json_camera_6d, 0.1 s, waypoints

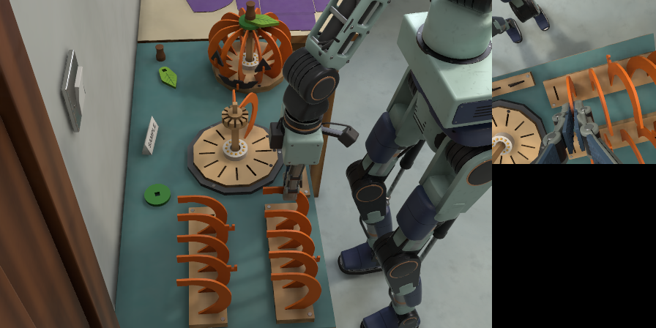R 82 47 1142, -6 65 76, 6 76 -65, 3. Base. Camera 1848, 1 -65 -76
{"arm": {"position": [0.082, 0.047, 1.142], "rotation": [0.996, -0.008, 0.084, 0.061, 0.758, -0.649], "gripper": 0.003}, "base": [0.000, 0.000, 0.000]}

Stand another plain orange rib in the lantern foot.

{"arm": {"position": [0.082, 0.023, 1.115], "rotation": [0.996, -0.010, 0.092, 0.067, 0.763, -0.642], "gripper": 0.000}, "base": [0.000, 0.000, 0.000]}
